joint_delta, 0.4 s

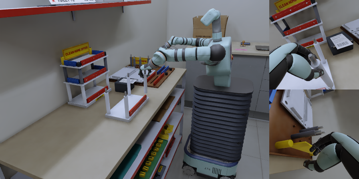R joints 60 70 -40 111 74 -59 15, 590 -215 1002, 49 -13 -86, 58 79 21, 24, tips 13 21 104, 18 57 105, 3 57 105. L joints 92 129 -90 108 134 -45 25, 424 504 1061, 17 -38 -91, -96 -28 -6, 15, tips 14 -25 104, 18 -54 105, 3 -52 106. Torso joints 213. Base. Camera -64 1627 1507, 41 -82 -40, -90 -43 -5

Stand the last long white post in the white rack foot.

Rt500500500i500501500m500501500 L484498524511456492534485t501491498i499507498m501503499 B500500500
